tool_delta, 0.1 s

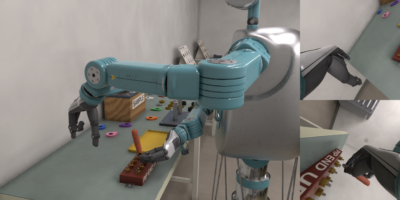R -21 442 942, -95 29 -5, 4 -4 -100, 4, tips 15 37 124, 20 55 125, 6 56 125. L -182 311 791, 0 100 0, 79 0 -61, 51, tips 15 -1 125, 15 -92 125, 6 -44 74. Base. Camera 517, 0 25 97, 100 0 0

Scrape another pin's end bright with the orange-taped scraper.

R489493519500500500496t507533484i500476487m500490495 L500500500500500500499t500500500m500500500 B500500500
